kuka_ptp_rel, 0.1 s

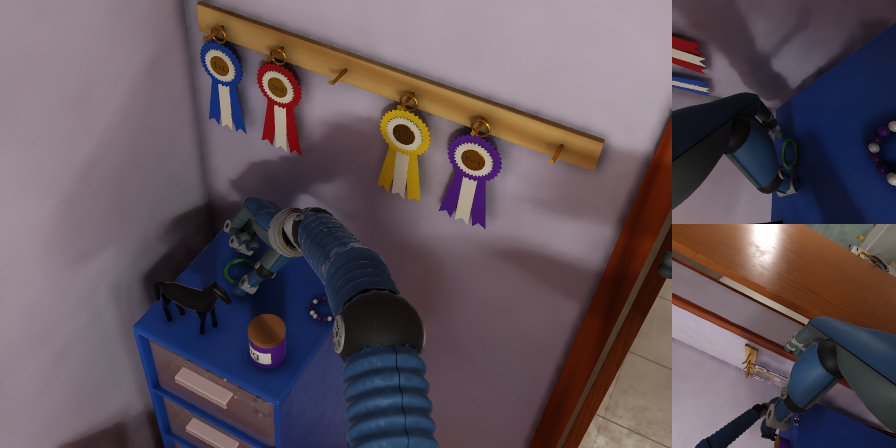R joints 140 127 36 144 62 10 -82, 506 -330 1323, 44 89 14, 89 -45 -1, 154, tips 26 -17 196, 37 167 199, 7 168 200, -22 168 194. L joints 107 -11 -8 50 -49 -24 30, 990 297 1034, 10 57 -82, -98 18 0, 61, tips 26 -15 198, 27 -134 200, 10 -70 120, -18 -65 106. Torso joints 384. Camera -62 429 2253, 66 -21 -72, -27 -96 3

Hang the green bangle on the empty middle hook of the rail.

L: PTP_REL {A1 -0.39, A2 0.13, A3 -0.19, A4 -0.22, A5 -0.07, A6 0.21, A7 0.09}
L: GRIP(46.7)
L: SET_thumb({thumb_x -0.5, thumb_y -6.0, thumb_z -1.0})
L: SET_index({index_x 0.0, index_y 7.0, index_z -3.0})
